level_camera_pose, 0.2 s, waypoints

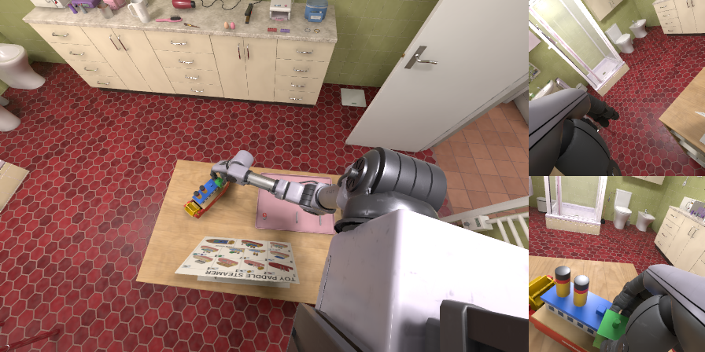R -218 845 360, -19 94 -30, -83 1 56, 28, tips 14 25 124, 22 68 125, 5 68 125, -12 42 56, -28 40 51. L -181 282 -306, 0 100 0, 94 0 -35, 96, tips 15 12 123, 26 -105 124, 5 -106 125, -16 -106 122, -40 -102 103. Base. Head -69 65. Camera 980, 0 91 42, 100 0 0
R445711340481594470417501556028t500500500i500500500m500500500r500500500l500500500 L455570173500600500594500465096t500500500i500500500m500500500r500500500l500500500 B500500500 E500500

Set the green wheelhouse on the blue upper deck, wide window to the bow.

R435712341479594473421500561013t505537484i498481493m500482492r500500501l500500501 L455571174500600500593500465096
